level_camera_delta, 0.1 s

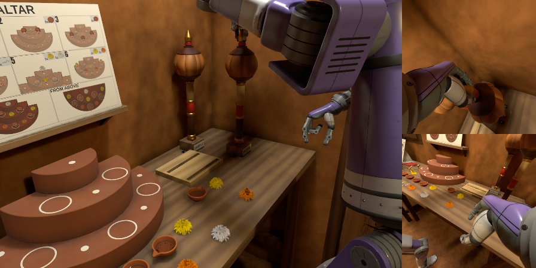R 381 396 918, -16 91 -39, -93 0 38, 28, tips 15 17 124, 15 77 126, 6 43 75, -10 40 66. L 157 81 1184, 0 100 0, 27 0 -96, 20, tips 16 -30 124, 24 -65 125, 7 -66 125, -10 -41 58. Base. Camera 562, -1 37 93, 100 2 0

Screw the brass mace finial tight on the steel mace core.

R500500500500500500499t500500500m500500500r500500501 L499499500500554499485t503467485i497518494m499518492r500499498 B500500500
